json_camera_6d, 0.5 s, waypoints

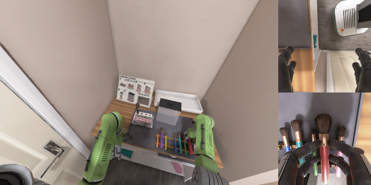R 385 366 713, -1 77 64, 98 15 -16, 13, tips 19 -15 146, 18 14 146, -18 15 146, -18 -15 146. L -110 323 583, 5 76 64, -26 63 -73, 126, tips 18 74 147, 18 -74 147, -18 -74 147, -18 74 147. Base. Camera 1603, 0 -78 -62
{"right": {"position": [0.385, 0.366, 0.713], "rotation": [0.215, -0.626, 0.749, 0.977, 0.145, -0.159], "gripper": 0.013, "thumb": [0.019, -0.015, 0.146], "index": [0.018, 0.014, 0.146], "middle": [-0.018, 0.015, 0.146], "ring": [-0.018, -0.015, 0.146]}, "left": {"position": [-0.110, 0.323, 0.583], "rotation": [0.964, 0.131, -0.231, -0.260, 0.633, -0.729], "gripper": 0.126, "thumb": [0.018, 0.074, 0.147], "index": [0.018, -0.074, 0.147], "middle": [-0.018, -0.074, 0.147], "ring": [-0.018, 0.074, 0.147]}, "base": [0.000, 0.000, 0.000]}

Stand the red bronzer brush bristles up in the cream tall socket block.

{"right": {"position": [0.275, 0.274, 0.728], "rotation": [-0.051, -0.889, 0.456, 0.965, 0.075, 0.253], "gripper": 0.000, "thumb": [0.019, -0.001, 0.140], "index": [0.018, -0.005, 0.138], "middle": [-0.018, -0.003, 0.139], "ring": [-0.018, 0.005, 0.137]}, "left": {"position": [-0.111, 0.323, 0.583], "rotation": [0.964, 0.129, -0.232, -0.260, 0.633, -0.729], "gripper": 0.126, "thumb": [0.018, 0.074, 0.147], "index": [0.018, -0.074, 0.147], "middle": [-0.018, -0.074, 0.147], "ring": [-0.018, 0.074, 0.147]}, "base": [0.000, 0.000, 0.000]}
